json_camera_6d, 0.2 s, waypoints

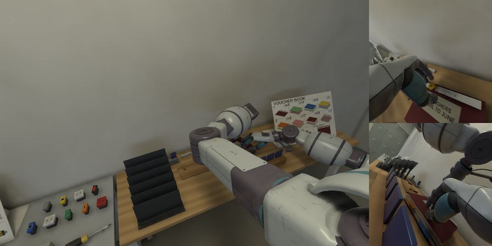R 377 158 1065, -48 65 59, -85 -51 -13, 6, tips 22 45 153, 33 71 155, 9 72 154. L 266 109 1125, 9 83 55, 97 6 -25, 44, tips 22 -25 153, 33 -90 154, 9 -90 154. Base. Camera 822, -10 -83 -55
{"right": {"position": [0.377, 0.158, 1.065], "rotation": [-0.223, 0.563, -0.796, -0.849, -0.514, -0.126], "gripper": 0.006, "thumb": [0.022, 0.045, 0.153], "index": [0.033, 0.071, 0.155], "middle": [0.009, 0.072, 0.154]}, "left": {"position": [0.266, 0.109, 1.125], "rotation": [0.246, -0.551, 0.797, 0.965, 0.063, -0.254], "gripper": 0.044, "thumb": [0.022, -0.025, 0.153], "index": [0.033, -0.090, 0.154], "middle": [0.009, -0.090, 0.154]}, "base": [0.000, 0.000, 0.000]}

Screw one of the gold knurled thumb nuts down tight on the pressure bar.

{"right": {"position": [0.377, 0.164, 1.069], "rotation": [-0.233, 0.559, -0.796, -0.845, -0.522, -0.119], "gripper": 0.019, "thumb": [0.021, 0.032, 0.156], "index": [0.034, 0.071, 0.155], "middle": [0.009, 0.071, 0.154]}, "left": {"position": [0.260, 0.112, 1.127], "rotation": [0.249, -0.550, 0.797, 0.964, 0.061, -0.259], "gripper": 0.040, "thumb": [0.022, -0.029, 0.153], "index": [0.033, -0.087, 0.154], "middle": [0.009, -0.086, 0.154]}, "base": [0.000, 0.000, 0.000]}
